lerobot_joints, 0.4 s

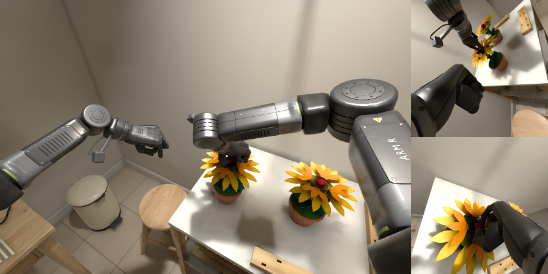R joints 98 33 -111 102 67 -102 140, 479 -231 990, 2 -3 -100, 31 -95 4, 5, tips 18 32 106, 19 60 107, 6 44 69, -10 41 61, -22 40 55. L joints 76 21 -76 64 116 -60 -77, 560 -6 1010, 20 -26 -95, 23 95 -21, 0, tips 21 -44 80, 18 -47 124, 6 -44 74, -10 -40 66, -22 -39 60. Torso joints 362. Base. Head -16 39. Camera 78 -24 1465, 74 -21 -64, -28 -96 0
{"right_j1.pos": 97.8, "right_j2.pos": 33.1, "right_j3.pos": -111.0, "right_j4.pos": 101.6, "right_j5.pos": 67.4, "right_j6.pos": -102.2, "right_j7.pos": 140.3, "right_grip.pos": 5, "right_thumb_x.pos": 17.7, "right_thumb_y.pos": 31.6, "right_thumb_z.pos": 106.3, "right_index_x.pos": 18.6, "right_index_y.pos": 59.9, "right_index_z.pos": 107.1, "right_middle_x.pos": 6.4, "right_middle_y.pos": 43.5, "right_middle_z.pos": 68.5, "right_ring_x.pos": -9.6, "right_ring_y.pos": 40.9, "right_ring_z.pos": 60.6, "right_little_x.pos": -21.7, "right_little_y.pos": 40.5, "right_little_z.pos": 55.1, "left_j1.pos": 76.2, "left_j2.pos": 21.2, "left_j3.pos": -75.7, "left_j4.pos": 63.8, "left_j5.pos": 116.0, "left_j6.pos": -60.3, "left_j7.pos": -77.4, "left_grip.pos": 0, "left_thumb_x.pos": 21.4, "left_thumb_y.pos": -44.3, "left_thumb_z.pos": 80.1, "left_index_x.pos": 17.7, "left_index_y.pos": -47.5, "left_index_z.pos": 124.5, "left_middle_x.pos": 6.5, "left_middle_y.pos": -43.8, "left_middle_z.pos": 73.9, "left_ring_x.pos": -10.2, "left_ring_y.pos": -40.1, "left_ring_z.pos": 66.4, "left_little_x.pos": -21.8, "left_little_y.pos": -38.9, "left_little_z.pos": 59.8, "t1.pos": 361.9, "forward.pos": 0.0, "left.pos": 0.0, "turn_left.pos": 0.0, "pan.pos": -16.1, "tilt.pos": 39.1}

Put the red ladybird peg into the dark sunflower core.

{"right_j1.pos": 97.7, "right_j2.pos": 33.1, "right_j3.pos": -111.1, "right_j4.pos": 101.6, "right_j5.pos": 67.3, "right_j6.pos": -102.1, "right_j7.pos": 140.3, "right_grip.pos": 6, "right_thumb_x.pos": 17.7, "right_thumb_y.pos": 30.6, "right_thumb_z.pos": 106.3, "right_index_x.pos": 18.6, "right_index_y.pos": 60.9, "right_index_z.pos": 107.3, "right_middle_x.pos": 6.3, "right_middle_y.pos": 43.6, "right_middle_z.pos": 68.8, "right_ring_x.pos": -9.6, "right_ring_y.pos": 41.0, "right_ring_z.pos": 60.3, "right_little_x.pos": -21.5, "right_little_y.pos": 40.5, "right_little_z.pos": 55.1, "left_j1.pos": 76.2, "left_j2.pos": 21.2, "left_j3.pos": -75.7, "left_j4.pos": 63.8, "left_j5.pos": 116.0, "left_j6.pos": -60.3, "left_j7.pos": -77.4, "left_grip.pos": 0, "left_thumb_x.pos": 21.4, "left_thumb_y.pos": -44.4, "left_thumb_z.pos": 79.9, "left_index_x.pos": 17.5, "left_index_y.pos": -47.6, "left_index_z.pos": 124.4, "left_middle_x.pos": 6.5, "left_middle_y.pos": -43.8, "left_middle_z.pos": 73.8, "left_ring_x.pos": -10.2, "left_ring_y.pos": -40.1, "left_ring_z.pos": 66.3, "left_little_x.pos": -21.7, "left_little_y.pos": -38.9, "left_little_z.pos": 59.7, "t1.pos": 361.9, "forward.pos": 0.0, "left.pos": 0.0, "turn_left.pos": 0.0, "pan.pos": -16.1, "tilt.pos": 39.1}
